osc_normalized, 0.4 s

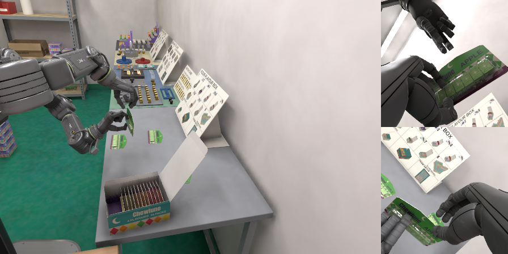R 502 146 274, 6 3 -100, 91 40 6, 13, tips 13 27 104, 20 52 105, 5 52 105, -8 34 56, -18 33 50. L 496 189 188, 94 33 -11, -11 -2 -99, 8, tips 14 -24 91, 16 -51 91, 6 -38 52, -8 -35 47, -18 -35 42. Base. Camera 666 -661 643, 8 87 -49, 100 -5 6

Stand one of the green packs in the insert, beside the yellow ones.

[-0.004, 0.008, 0.005, 0.000, 0.000, 0.000, 0.67, 0.000, 0.000, 0.000, 0.000, 0.000, 0.000, 0.000, 0.000, 0.000, 0.000, 0.000, 0.000, 0.000, 0.000, 0.000, -0.014, -0.066, 0.025, 0.036, -0.082, 0.103, 1.00, 0.000, 0.000, 0.000, 0.000, 0.000, 0.000, 0.000, 0.000, 0.000, 0.000, 0.000, 0.000, 0.000, 0.000, 0.000, 0.000, 0.000, 0.000]
